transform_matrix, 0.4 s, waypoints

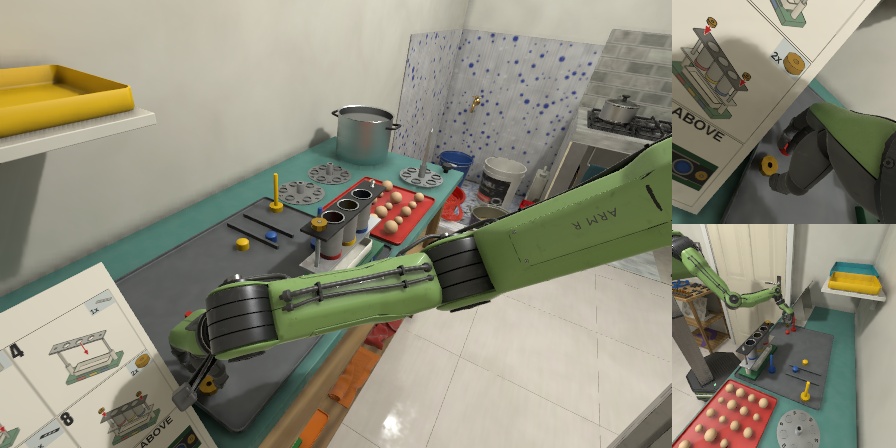R 490 -539 52, -11 -4 -99, 35 -94 0, 36, tips 14 21 124, 23 73 125, 6 72 125, -10 40 66. Base. Camera 543 -180 545, -51 -67 -55, -82 56 7
matrix: 0.931 0.348 -0.114 0.490 0.345 -0.938 -0.042 -0.539 -0.122 -0.001 -0.993 0.052; gripper: 0.036; thumb: 0.014 0.021 0.124; index: 0.023 0.073 0.125; middle: 0.006 0.072 0.125; ring: -0.010 0.040 0.066
base: 0.000 0.000 0.000

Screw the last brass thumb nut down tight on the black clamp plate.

matrix: 0.898 0.425 -0.111 0.491 0.422 -0.905 -0.053 -0.539 -0.123 0.001 -0.992 0.023; thumb: 0.014 0.021 0.125; middle: 0.006 0.072 0.126; ring: -0.010 0.041 0.066
base: 0.000 0.000 0.001
